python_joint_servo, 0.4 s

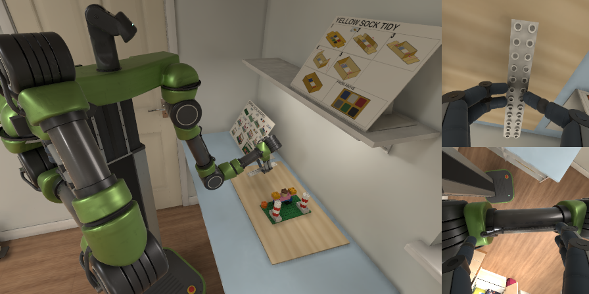R joints 3 79 131 2 110 -2, 248 -231 1395, 0 0 -100, 100 0 0, 126, tips 0 -75 146, 12 74 147, -12 74 147. L joints 64 12 102 -44 -106 -99, 216 669 862, 2 11 -99, -93 36 2, 21, tips 0 20 129, 12 -19 131, -12 -19 130. Torso joints 595. Base. Camera 726 -324 1699, -54 65 -54, 76 65 2
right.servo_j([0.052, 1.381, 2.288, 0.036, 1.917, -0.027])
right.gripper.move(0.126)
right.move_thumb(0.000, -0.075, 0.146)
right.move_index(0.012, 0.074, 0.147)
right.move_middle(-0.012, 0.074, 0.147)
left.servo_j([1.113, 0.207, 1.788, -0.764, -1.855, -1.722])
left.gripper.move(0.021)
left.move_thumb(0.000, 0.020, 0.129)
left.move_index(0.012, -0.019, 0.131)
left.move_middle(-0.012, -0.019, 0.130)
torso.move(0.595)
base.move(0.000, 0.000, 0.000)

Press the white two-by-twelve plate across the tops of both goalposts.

right.servo_j([0.050, 1.382, 2.289, 0.035, 1.915, -0.026])
left.servo_j([0.940, 0.010, 2.122, -0.673, -1.904, -0.957])
left.gripper.move(0.006)
left.move_thumb(0.000, 0.015, 0.127)
left.move_index(0.012, -0.015, 0.129)
left.move_middle(-0.012, -0.016, 0.129)
